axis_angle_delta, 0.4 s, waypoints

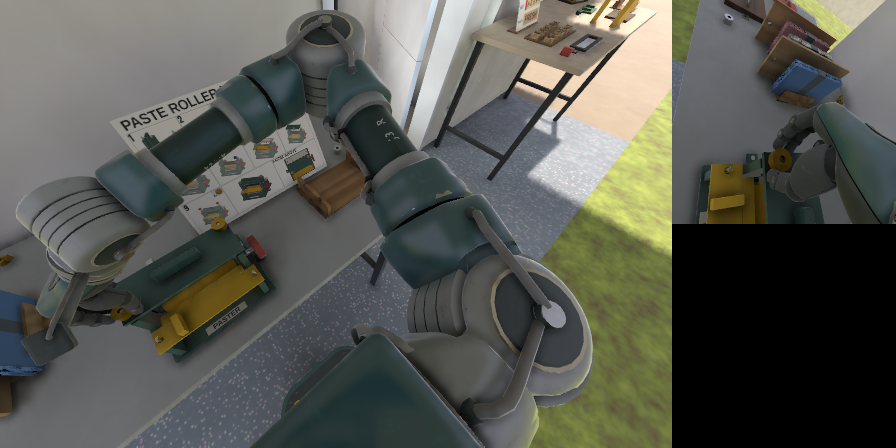R 392 159 157, 0 0 -100, 46 89 0, 24, tips 15 27 125, 24 64 125, 7 68 125, -10 41 66, -21 39 59. Base. Head -39 57. Camera 106 -45 547, 42 -35 -84, -63 -77 0

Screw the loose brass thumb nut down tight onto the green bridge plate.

position: 0.1 0.0 0.0; rotation: 0.02 -0.01 -1.00 4.8; gripper: 0.6; thumb: 0.0 0.9 -0.2; index: 0.0 -0.1 0.0; middle: 0.0 -0.3 -0.1; ring: 0.0 0.0 -0.3; little: 0.0 0.0 -0.3
base: 0.1 -0.1 0.0
head: 0.4 0.0
